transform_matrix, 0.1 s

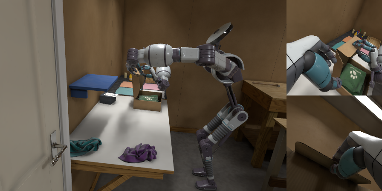R 771 64 1146, 100 -4 -2, 1 -1 100, 0, tips 20 50 153, 27 67 155, 5 68 155. L 766 327 1190, -45 -54 -71, -77 64 0, 47, tips 21 -24 153, 30 -92 154, 6 -92 155. Base. Camera 645 1820 1509, 4 -95 -32, -100 -7 7
right matrix: 0.035 0.015 0.999 0.771 0.999 -0.011 -0.035 0.064 0.010 1.000 -0.015 1.146; gripper: 0.000; thumb: 0.020 0.050 0.153; index: 0.027 0.067 0.155; middle: 0.005 0.068 0.155
left matrix: -0.457 -0.767 -0.450 0.766 -0.547 0.641 -0.538 0.327 0.701 0.001 -0.713 1.190; gripper: 0.047; thumb: 0.021 -0.024 0.153; index: 0.030 -0.092 0.154; middle: 0.006 -0.092 0.155
base: 0.000 0.000 0.000

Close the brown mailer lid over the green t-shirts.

right matrix: 0.037 0.008 0.999 0.771 0.999 -0.011 -0.037 0.062 0.011 1.000 -0.009 1.141; thumb: 0.025 0.077 0.141; index: 0.029 0.046 0.146; middle: 0.006 0.058 0.150
left matrix: -0.456 -0.767 -0.451 0.767 -0.547 0.641 -0.538 0.327 0.702 0.001 -0.713 1.190; index: 0.030 -0.091 0.154; middle: 0.006 -0.091 0.154
